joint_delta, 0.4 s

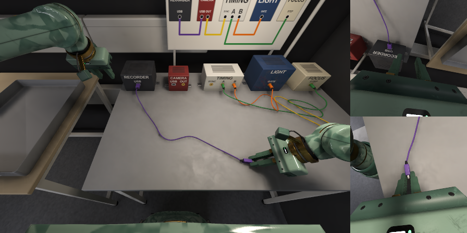R joints 88 91 -107 134 110 -53 142, 316 -269 16, 7 53 -84, 99 -11 1, 11. L joints 107 50 -93 99 103 -91 78, 596 266 164, 41 1 -91, -1 100 1, 36. Torso joints 285. Base. Head 0 52. Camera 162 0 463, 61 0 -79, 0 -100 0

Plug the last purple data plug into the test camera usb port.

R510509515510519477512489 L501502503511504502499500 B500500500
